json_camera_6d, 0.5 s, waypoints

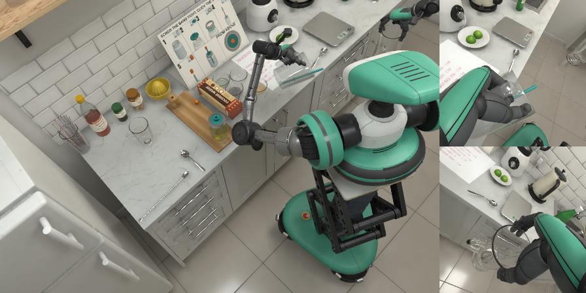R 721 -472 1459, 12 50 86, -67 -59 44, 73, tips 15 4 124, 23 93 126, 6 92 125, -10 43 56, -22 42 50. L 332 -345 1445, 75 53 38, -13 69 -71, 0, tips 32 -30 125, 21 -32 78, 5 -34 78, -9 -31 73, -21 -35 74. Base. Camera 2229, -12 -50 -85
{"right": {"position": [0.721, -0.472, 1.459], "rotation": [-0.730, 0.629, -0.268, -0.674, -0.595, 0.439], "gripper": 0.073, "thumb": [0.015, 0.004, 0.124], "index": [0.023, 0.093, 0.126], "middle": [0.006, 0.092, 0.125], "ring": [-0.010, 0.043, 0.056], "little": [-0.022, 0.042, 0.050]}, "left": {"position": [0.332, -0.345, 1.445], "rotation": [0.644, -0.489, -0.588, -0.127, 0.689, -0.713], "gripper": 0.000, "thumb": [0.032, -0.030, 0.125], "index": [0.021, -0.032, 0.078], "middle": [0.005, -0.034, 0.078], "ring": [-0.009, -0.031, 0.073], "little": [-0.021, -0.035, 0.074]}, "base": [0.000, 0.000, 0.000]}

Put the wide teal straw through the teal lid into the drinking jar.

{"right": {"position": [0.721, -0.472, 1.458], "rotation": [-0.728, 0.631, -0.268, -0.675, -0.593, 0.438], "gripper": 0.059, "thumb": [0.018, 0.039, 0.119], "index": [0.022, 0.076, 0.127], "middle": [0.006, 0.076, 0.123], "ring": [-0.010, 0.043, 0.056], "little": [-0.021, 0.042, 0.051]}, "left": {"position": [0.331, -0.345, 1.444], "rotation": [0.645, -0.488, -0.587, -0.127, 0.690, -0.713], "gripper": 0.000, "thumb": [0.032, -0.037, 0.125], "index": [0.021, -0.027, 0.072], "middle": [0.007, -0.034, 0.076], "ring": [-0.009, -0.031, 0.073], "little": [-0.021, -0.034, 0.072]}, "base": [0.013, 0.011, 0.000]}
